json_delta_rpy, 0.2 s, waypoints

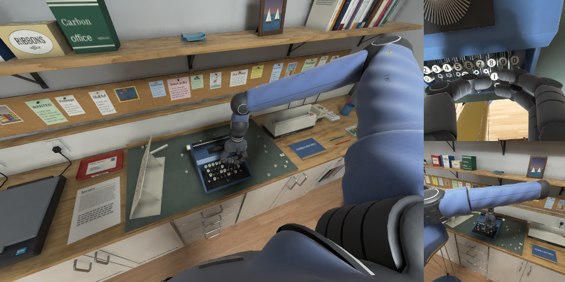R 566 -315 111, 0 1 -100, -17 -99 -1, 7, tips 0 -16 158, 15 14 161, -15 11 159. Base. Head -20 45. Camera 132 -35 783, 66 -24 -71, -34 -94 0

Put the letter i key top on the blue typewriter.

{"arm": {"position": {"x": 0.7, "y": -2.0, "z": -8.5}, "grip": 0.02, "thumb": {"thumb_x": 0.0, "thumb_y": 1.5, "thumb_z": -1.1}, "index": {"index_x": 0.0, "index_y": -3.7, "index_z": -2.1}, "middle": {"middle_x": 0.0, "middle_y": -0.1, "middle_z": 0.1}}, "head": {"pan": 0.1, "tilt": 0.0}}
